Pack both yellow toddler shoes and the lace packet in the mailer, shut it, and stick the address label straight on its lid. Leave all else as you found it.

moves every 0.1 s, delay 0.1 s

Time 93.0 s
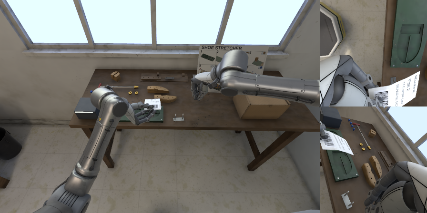C549 R541626375505600493440509580000t518545634i525557635m506554635r489555632e626565308 L490634367581524554510404527000t518456633i526445636m506444635r488448631e429636270 E493549

L538494508499499500500t498483493
L524496505t498483493
L510498501500499500500t497486495i497508497m500506497
Lt497489496i498507497
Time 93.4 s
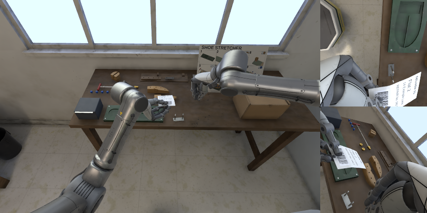C549 R541626375505600493440509580000t518545634i525557635m506554635r489555632e626565308 L504633370581525554510405529000t518456633i526445636m506444635r488448631e440633276 E493549

Lt497489496
Lt497489496m499505497
Lt497489496
Lt497489496
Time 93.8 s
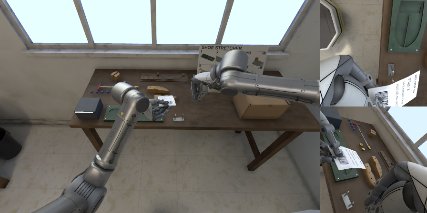C549 R541626375505600493440509580000t518545634i525557635m506554635r489555632e626565308 L504632370580524554510405529000t518456633i526445636m507443635r488448631e440634276 E493549

Lt497489496
Lt497489496
Lt497489496
Lt497489496
Lt497489496
Lt497489496
Lt497489496 B501496500
Lt497489496 B502490499
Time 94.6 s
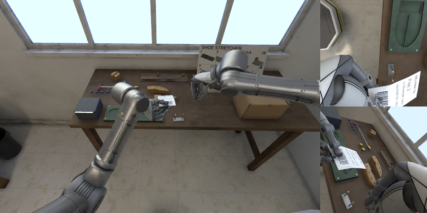C549 R541626375505600493440509580000t518545634i525557635m506554635r489555632e626565308 L504632370580524554510405529000t518456633i526445636m506443635r488448631e440633276 E493549

L500499499t497489496 B504482497
Lt497489496 B505474496
L502499500500500500500t496489496 B507466495
Lt496489496 B508460494
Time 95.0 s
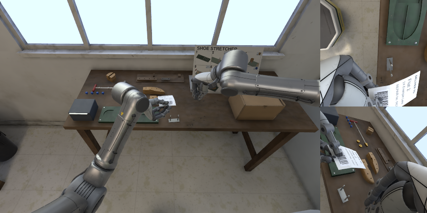C549 R541626376505600493440509580000t518545634i525557635m506554635r489555632e626565308 L505632370580524554509405529000t518456633i526445636m506443635r488448631e440633275 E493549

L501499499t496489496 B509454493
Lt496489496 B510448492
Lt496489496 B511443491
Lt496489496 B512439491
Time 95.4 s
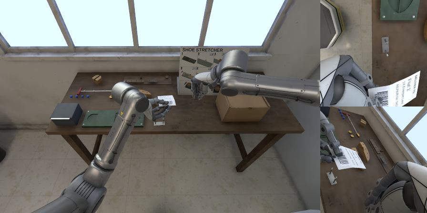C549 R541626375505600493440509580000t518545634i525557635m506554635r489555632e624565308 L505632370580524554509405529000t517456633i526445636m506443635r488448631e438634275 E493549

Lt496489496 B512436491
Lt496489496 B513433490
Lt496489496 B513432489
Lt496489496 B513431489
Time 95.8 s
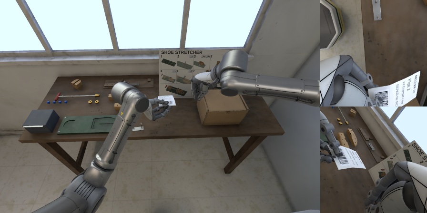C549 R541626375505600493440509580000t518545634i525557635m506554635r489555632e623565307 L504632370580524554509405529000t517456633i526445636m506443635r488448631e437633274 E493549

Lt496489496 B513431490
Lt496489496 B513433490
Lt496489496 B513436490
Lt496489496 B512439491
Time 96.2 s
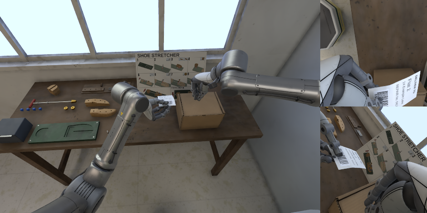C549 R541626375505600493440509580000t518545634i525557635m506554635r489555632e622565307 L504632370580524554509405529000t517456633i526445636m506443635r488448631e436634274 E493549

Lt496489496 B511442492
Lt496489496 B510447492
Lt496489496 B510452492
Lt496489496 B508459494
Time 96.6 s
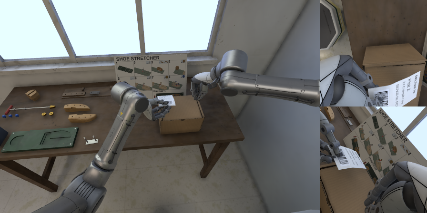C549 R540626375505600493440509580000t518545634i525557635m506554635r489555632e623565307 L504632370580524554509405529000t517456633i526445636m506443635r488448631e437634274 E493549

Lt496489496 B507466495
Lt496489496 B505473496
Lt496489496 B504480497
Lt496489496 B502488498
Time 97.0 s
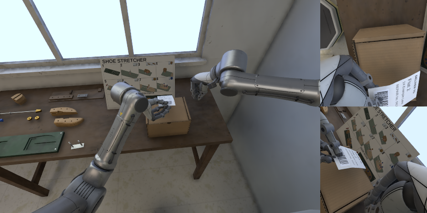C549 R540626375505600493440509580000t518545634i525557635m506554635r489555632e624565308 L503632370580524554509405529000t517456633i526445636m506443635r488448631e438634275 E493549

Lt496489496
Lt496489496
Lt495489496
Lt495489496
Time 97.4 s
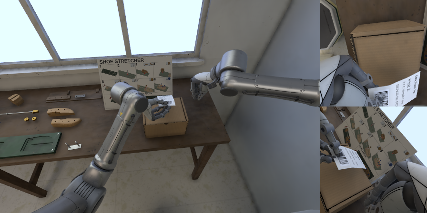C549 R540626375505600493440509580000t518545634i525557635m506554635r489555632e626565308 L504632370580524554509405529000t517456633i526445636m506443635r488448631e440634276 E493549

Lt495489496
Lt495489496
Lt495489496
Lt495489496
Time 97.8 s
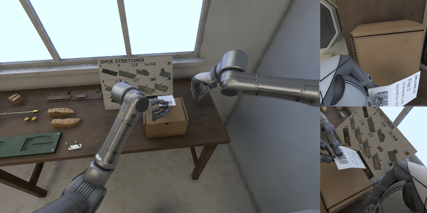C549 R541626375505600493440509580000t518545634i525557635m506554635r489555632e626565308 L504632370580524554509405529000t517456633i526445636m506443635r488448631e440634276 E493549

Lt495489496
Lt495489496
Lt495490496
R493500502500495500500 L497504502500499500500t495492497i498506498m500504498
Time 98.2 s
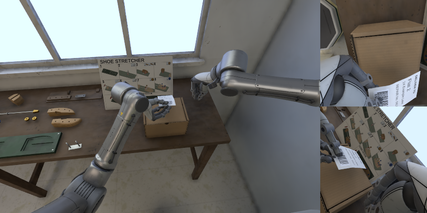C549 R541626375505600493440509580000t518545634i525557635m506554635r489555632e626565308 L504632370580524554509405529000t517456633i526445636m506443635r488448631e440634276 E493549

R485502506500489500500 L494511506500498500500t496493497i498505498
R478503510500484500500 L493516506500498500500t496493498
R476503511500482500500 L494517503t496493498
R476503511500482500500 L497516498t496494498i499504498
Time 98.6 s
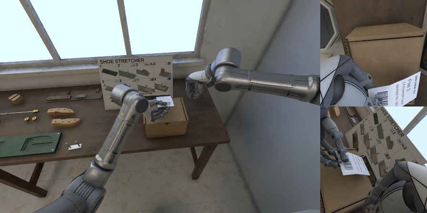C549 R535627379506600494428509568000t518545634i525557635m506554635r489555632e622566312 L502637373579524556509405529000t517457634i525445636m507444635r488448631e440634275 E493549

R476503510501482500500 L499515496t497494498m500503499
R477504510501482500500 L500510496t497494498i499504499
R477504510500482500500 Lt497495499
R476503511500482500500 Lt497495498
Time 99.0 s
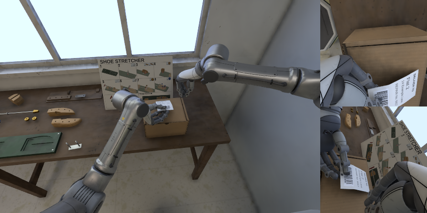C549 R525629384508600496412509547000t518545634i525557635m506554635r489555632e614566320 L502643372579524556509405529000t517457634i525444636m507443635r488448631e440635272 E493549

R476503511500482500500 Lt497494498
R476503511501481500500 Lt497494498
R477503510501481500500 Lt497494498
R476503511500482500500 L500499498t497494498
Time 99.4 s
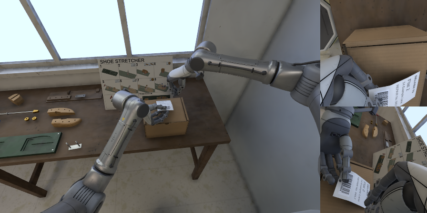C549 R516631388509600498403509522000t518545634i525557635m506554635r489555632e603566327 L502643372579524556509405529000t517457634i525445636m507444635r488448631e440635272 E493549

R476504510500482500500 Lt497494498
R477507508501483500500 Lt497494498
R480513505501484500500 Lt497494498
R486518501500489500500 Lt497494498
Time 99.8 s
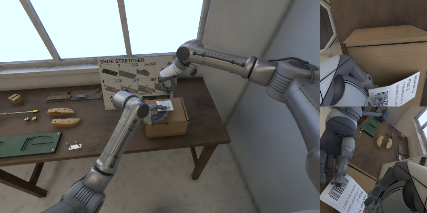C549 R507634393509600500400509497000t518545634i525557635m506554635r489555632e589569333 L503643372579524556509405529000t517457634i525445636m507444635r488448631e440635272 E493549

R492520496500494500500e483510503 Lt497494498
R498515494e493506501 Lt497494498
R500506496 Lt497494498
Lt497494498
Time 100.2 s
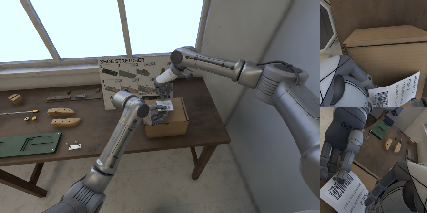C549 R504641392508600501401508489000t518545634i525557635m506554635r489555632e583572334 L503643372579524556509405529000t517457634i525445636m507444635r488448631e440635272 E493549

Lt497494498
Lt497494498
L499499499500499500500t497494498
L500499499500498500500t497494498
R500504496 Lt497494498
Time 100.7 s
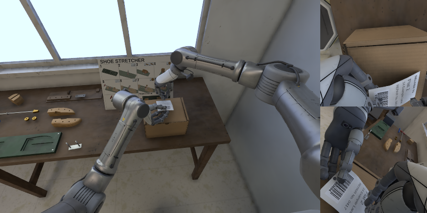C549 R504641392508600501401508489000t518545634i525557635m506554635r489555632e583572334 L502643372579524557509405529000t517457634i525445636m507444635r488448631e440635272 E493549

R501511493500499500500 Lt497494498
R501516492 Lt497494498
R500516494 Lt497494498
R499513496 Lt497494498
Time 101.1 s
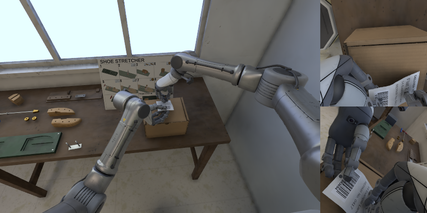C549 R505646390508600501401508488000t518545634i525557635m506554635r489555632e583574334 L503643372578524557508405529000t517457634i525445636m507444635r488448631e441636271 E493549

R499511497 Lt497494498
R499507498 Lt497494498
R500503498 Lt497494498
Rt500503499 Lt497494498i499506498m499501499
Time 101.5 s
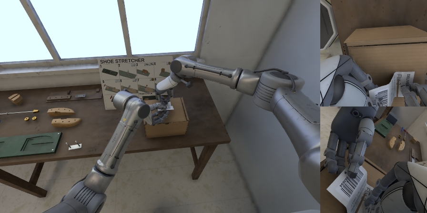C549 R504650390508600501401508488000t518545634i525556635m506554635r489555632e583577333 L503643372578524557508405529000t517457634i525443636m507445635r488448631e441636272 E493549

Rt500503499 Lt497493497i499507497
Rt500503499 Lt497493497
Rt500503499 Lt499497499i499503499m500501500
Rt500503499 Lt500501500i499500500m501500500
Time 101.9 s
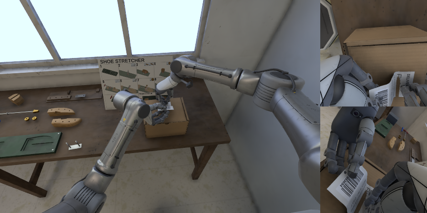C549 R504650390508600501401508488000t518545634i525556635m506554635r489555632e583577333 L503643372578524557508405529000t517457633i526443636m506444634r488448631e441636272 E493549

Rt500503499 Li499499500r500499500
Rt500503499 Lt500501500i500499500m500499500
Rt500503499 Lt500501500i500499500m500498500r500498500
Rt500503499 Lt500502500i500498500m500497500r500497500
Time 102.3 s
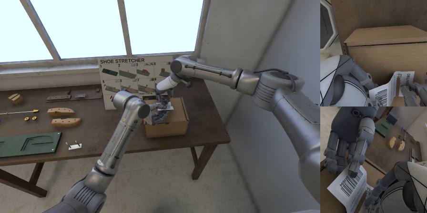C549 R504650390508600501401508488000t518545634i525556635m506554635r489555632e583577333 L503643372578524557508405529000t517458634i525442636m507444635r488448631e441636272 E493549

Rt500503499 Lt499506500i500493499m500493500r500493500
Rt500503499 Lt499508500i501485500m500491500r500488500
Rt500503499 Lt499506501i500488499m500493501r500488500
Lt500502501i500493499m500496501
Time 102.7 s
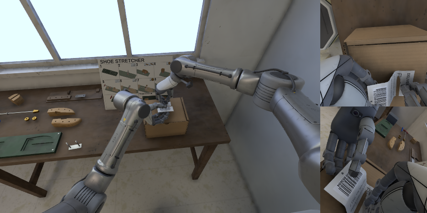C549 R504650390508600501401508488000t518545634i525556635m506554635r489555632e582577333 L503643372578524557508405529015t516465634i525432636m507435635r488438631e441636272 E493549

Li500503499
Li500505500
Rt500503499 L500498496
Rt500503499 L500495491
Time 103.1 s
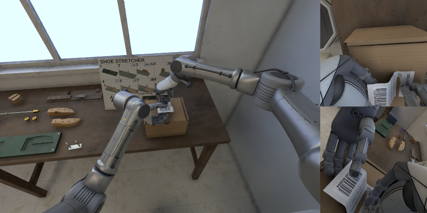C549 R504650390508600501401508488000t518545634i525556635m506554635r489555632e583577333 L503643372578524557508405529017t516466635i525432635m507432636r488433631e441636272 E493549

Rt500503499 L501493486m499500499
Rt500503499 L501493483m499501499
Rt500503499 L502494480i499504499m500501500e498504490
Rt500503499 L502494478i499506499
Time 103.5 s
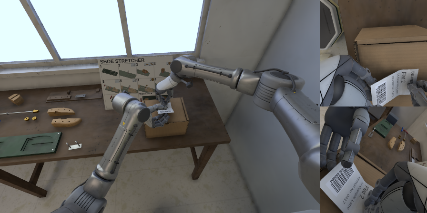C549 R504650390508600501401508488000t518544634i525556635m506554635r489555632e583577333 L503641366578524558508405529018t516466635i526430636m506433635r488432631e441637269 E493549

Rt500503499 L501496483i499506499
L501498491
Rt500503499
Rt500503499
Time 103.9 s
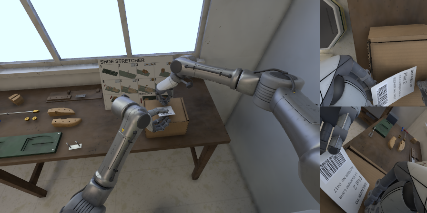C549 R505650390508600501401508488000t518544634i525556635m506553635r489555632e583577333 L504640361578524558508405529015t516466635i525435635m507434635r488432631e441639265 E493549

Rt500503499 L499499500
Rt500503499
R499499499501500499500t500503499 Lt501497500m500503500r500502500
R499493500502500500500t500503499 Lt501494500i500499500m500505500r500504500
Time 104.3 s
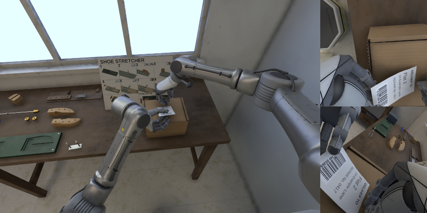C549 R505650390508600501401508488000t518544634i525556635m506553635r489555632e582577333 L504640362578524558508405529015t516466635i525436635m507434635r488433631e441639265 E493549

R499487502503499500500 Lm500505500r500504500
R499483503504499500500 Lt501495500m500505500r500504500
R499482502504499500500 Lt501495500m500505500r500504500
R500482502504500501500 Lt501495500m500505500r500505500
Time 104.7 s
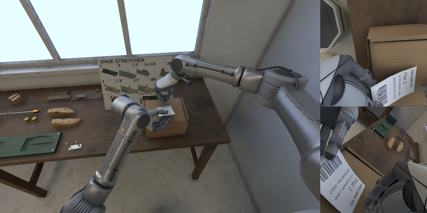C549 R504646391508599506401509488000t518545634i525557635m506554635r489555632e584575333 L504640361578524557508405529005t517459635i525435635m507440636r488438631e441639264 E493549

R499485501503500501500 Lt500498500m500501500r500505500
R499491501 Lt500497498i500502499m500500499
R499496500 L499500502t500494497i500504499m500501499
L498499510t500497498i500502499m500500499
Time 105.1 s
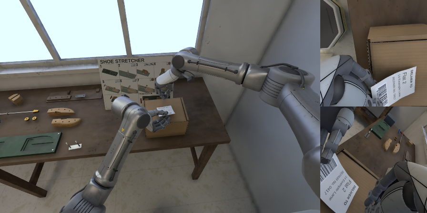C549 R504641393507599509401508488000t518545634i525557635m506554635r489555632e586573333 L504640361578524557508405529000t518455634i525436635m507443635r488443631e441639265 E493549

L497499518t500498499m500501499
L497500521t500498499
L497503519t500497499i500501500m500502499
L498506515t500496499i500502500
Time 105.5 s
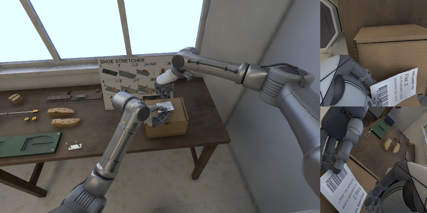C549 R504641392507599509401508488000t518545634i525557635m506554635r489555632e586573333 L503640369578524557508405529000t518454633i525437634m507442635r488443631e441637269 E493549

L498507510t500496499
L499505504t500495498i499503499
Lt500495498
Lt500495498m500503499
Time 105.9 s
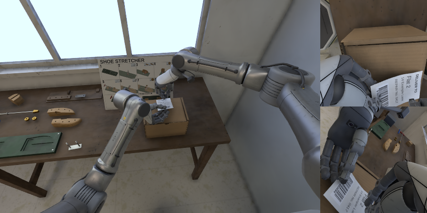C549 R504641392507599509401508488000t518545634i525557635m506554635r489555632e586573333 L503643373578524557508405529000t518453633i524437634m507442635r488443631e441635272 E493549

Lt500495499
R499501498 L499499499t500495499
R500506495 L498499500t500494498
R500512493499500500500 L498499501500501500500t500494498m499503499
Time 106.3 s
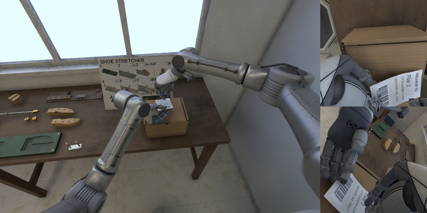C549 R504641392507599509401508488000t518545634i525557635m506554635r489555632e586573333 L503643373578524557508405529000t518453633i524437634m507443635r488443631e441635272 E493549

R500515493 Lt500494497i500503499
R500514493499500499500e495506500 Lt500494497m499504498
R500512494e496504500 Lt500494498m500504498
R500509496 Lt499494498
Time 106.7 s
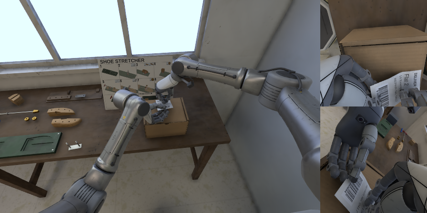C549 R505647390508599507401509488000t518545634i525557635m506554635r489555632e586576332 L502643373579525557509405529000t518453633i524438634m506443635r488443631e441635273 E493549

R499508496 Lt499494498
R500508497 Lt499494498
R500507497 Lt499494498i499505499m500502499
Rt500504499 Lt499494498
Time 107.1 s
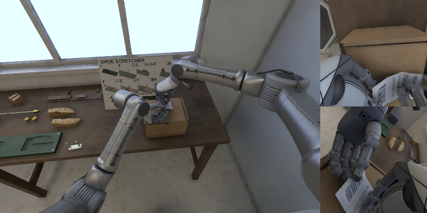C549 R504649390508599508401509488000t517544634i524554634m506554635r489555632e586577332 L502643373579525557509405529000t518453633i525436635m506444634r488443631e441635273 E493549

Rt500504499 Lt499494498
Lt499494498i500506498
Rt501504499 Lt499494498
Lt499494498
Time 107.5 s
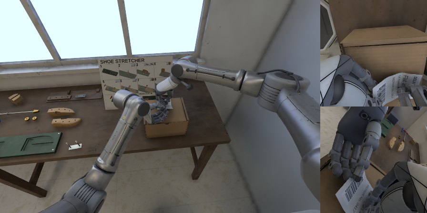C549 R504649390508599507401509488000t517543634i524554634m506553635r489555632e586577332 L502643374579525557509405529000t518453633i524436635m507444634r488443631e441635273 E493549

R501502498i501503501 Lt499494497
R501498499t501503499 Lt499494497
R501497499 L500499499501499500500t499494498
L501499498501498500500t499493498i500504499
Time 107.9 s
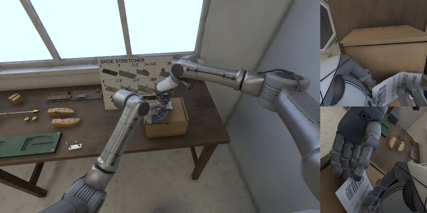C549 R505649390508599507401509488000t517544634i525555634m506554635r489555632e586577332 L502643373579524557509405529000t518454633i525438634m507444634r488443631e441635273 E493549

R499498498 L502499497500497500500t499493498
L503499496500496500500t499493498
R499500498 L503499497500497500500t499494498
R500503498i500499500 Lt499494498
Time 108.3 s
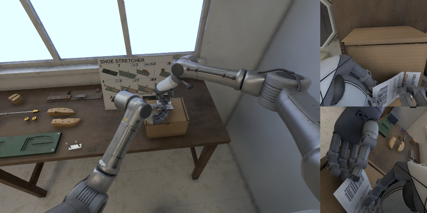C549 R505649389508599507401509488000t518544634i525557635m506554635r489555632e586576332 L503643373576524560507405529000t518453633i525438635m507443635r488443631e442636271 E493549

R500504498t500503500i499499500 Lt499494498i499504499m500503499r500501500
R500505498t500503499 Lt499494498
Rt500504499 Lt499494498
Rt500504499 Lt499494497
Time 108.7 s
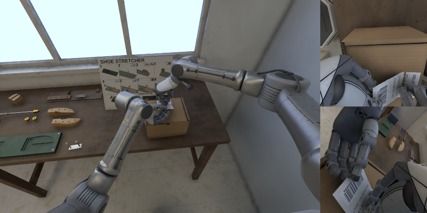C549 R505650390508599507401509488000t517544634i524555634m506554635r489555632e586577332 L503643373576524561507405529000t518453633i525437635m507443635r488444631e443636271 E493549

Rt500504499 Lt499493497
Rt501503499 Lt499494497
Lt499494498
Lt499494498
Lt499493498
L501500499t499493498
Lt499493498
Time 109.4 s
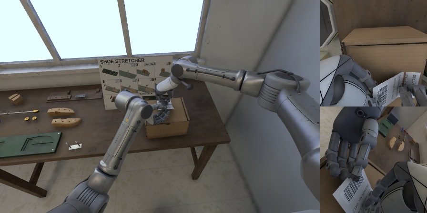C549 R504650390508599507401509488000t517543634i524554634m506554635r489555632e586577332 L503643373576524561507405529000t518454633i525438635m507443635r488444631e443636271 E493549

Lt499493497
Ri501502501 L501499500t499494497
Lt499494497
Lt499496499i500503499m500501500
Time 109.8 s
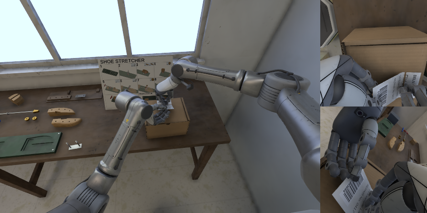C549 R505650390508599507401509488000t517543634i524554634m506554635r489555632e586577332 L504643373576524561507405529000t518453633i525438635m507443635r488444631e443636271 E493549

Rt501503499 Lt500499500i500501500
R500503497 Lt500499500i500499500m500499500
Lt500500499i500498500r500499500
Lt500501500m500498500r500498500
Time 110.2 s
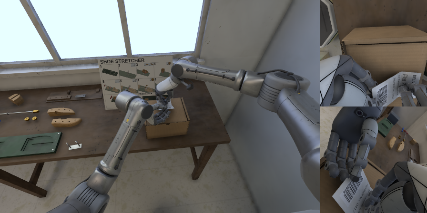C549 R504650390508599507401509488000t517543634i524554634m506554635r489555632e586577332 L504643373576524561507405529000t518455634i525438635m507443635r488444631e443636271 E493549

Li500498500m500498500
Rt501502499 Lt499503500i500496500m500496500r500496500
Lt499508500i500494500m500493500r500492500
Lt498510500i500494500m500493500r500491500
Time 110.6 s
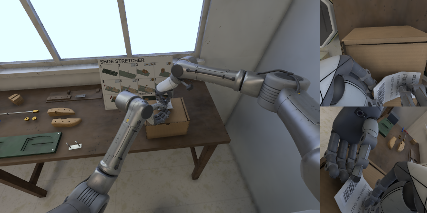C549 R504650389508599507401509488000t517543634i524554635m506554635r489555632e586577332 L504643373576524561507405529004t517457634i524433635m507440635r488442631e443636271 E493549

Lt499507500i500496500
Lt500503501m500498501
hold
hold
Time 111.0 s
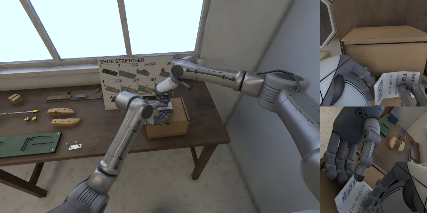C549 R504650389508599507401509488000t517543634i524555635m506553635r489555632e586577332 L504643373576524561507405529019t516466634i525426635m507434635r488433631e443636271 E493549

Li500501500
Li500502500
Rt501503499 Li500503500
hold
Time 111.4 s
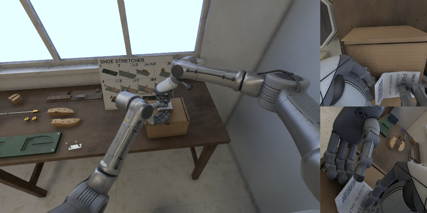C549 R504650389508599507401509488000t517543634i524555635m506553635r489555632e586577332 L504643373576524561507405529020t516466634i525426636m507433636r488433631e443636271 E493549

L498499498i500503500
hold
Ri500502500
hold
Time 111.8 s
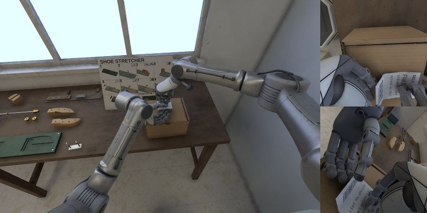C549 R504650389508599507401509488000t517543634i524555635m506553635r489555632e586577332 L503643373576524561507405529019t516466634i525429636m507433636r488433631e443636271 E493549

hold
L500498495e497500500
L500497491
Ri500501501 L501497489
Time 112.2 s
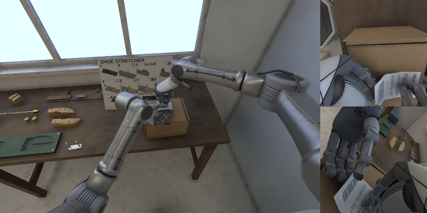C549 R504650389508599507401509488000t517544634i524555634m506553635r489555632e586577332 L504643372576524561507405529019t516466634i525429636m507433636r488433631e443636271 E493549

L501497489i500502499
L501497489i500502499
R501501499500500500500t501503500 L501497490
L500498493i499503499
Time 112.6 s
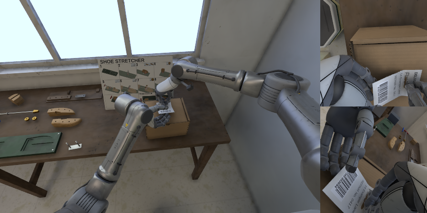C549 R504650389508599507401509488000t517544634i524556635m506554635r489555632e586577332 L504642368576524561507405529019t516466634i526428636m507433636r488433631e443637268 E493549

Rt500504500i500499500 Li499501500
Rt500504499i500499500 L499499499
hold
Li500502501
